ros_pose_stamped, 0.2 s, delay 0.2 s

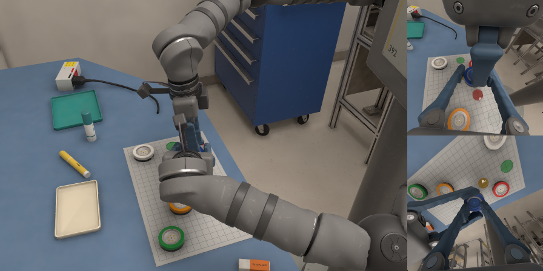R 581 46 101, -12 2 -99, -14 -99 0, 30. L 590 47 91, -12 -86 -50, -99 14 0, 53. Camera 631 710 692, -8 -76 -64, -99 10 0
right_pose: {position: {x: 0.5808, y: 0.0460, z: 0.1015}, orientation: {x: -0.996, y: 0.069, z: 0.063, w: 0.005}}
right_gripper: {position: 0.0301}
left_pose: {position: {x: 0.5898, y: 0.0472, z: 0.0910}, orientation: {x: 0.567, y: -0.654, z: 0.329, w: 0.376}}
left_gripper: {position: 0.0535}

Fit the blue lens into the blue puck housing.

right_pose: {position: {x: 0.5807, y: 0.0459, z: 0.1013}, orientation: {x: -0.996, y: 0.069, z: 0.063, w: 0.005}}
right_gripper: {position: 0.0451}
left_pose: {position: {x: 0.5899, y: 0.0472, z: 0.0911}, orientation: {x: 0.567, y: -0.654, z: 0.329, w: 0.376}}
left_gripper: {position: 0.0437}
